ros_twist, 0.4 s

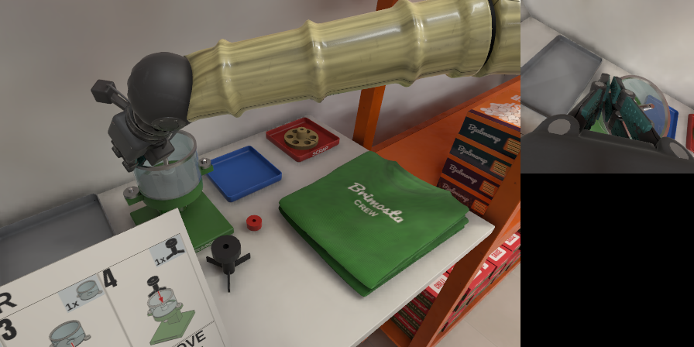R 837 117 227, 65 27 -71, 40 -92 2, 5. Base. Camera 314 109 558, 71 -32 -63, -43 -90 -2

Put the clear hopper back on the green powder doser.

twist: {linear: {x: 0.001, y: 0.002, z: -0.003}, angular: {x: 0.01, y: 0.01, z: -0.01}}
gripper: {position: 0.029}
cmd_vel: {linear: {x: 0.000, y: 0.000}, angular: {z: 0.000}}
